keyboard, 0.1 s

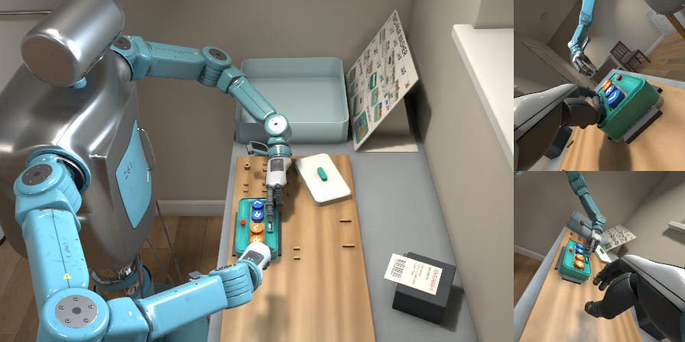R -50 937 681, 1 97 25, 46 -22 86, 33, tips 15 23 125, 24 71 125, 6 71 125. L 2 1014 937, 5 90 -43, 7 43 90, 0, tips 33 -78 95, 29 -111 121, 5 -40 64. Base. Camera 1067, -3 68 73, 100 5 0

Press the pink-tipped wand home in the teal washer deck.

L> d2 r1 l3
